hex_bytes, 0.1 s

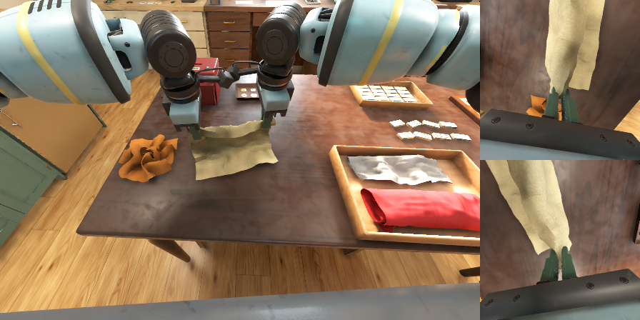R 68 312 372, 0 99 14, -12 -14 98, 8. L -108 313 332, 0 99 13, 8 13 -99, 8. Base. Head -3 52. Camera 421, 0 79 61, 100 0 0

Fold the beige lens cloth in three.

7E27C07967D8801841F5582081779C824809831F55800800800800800
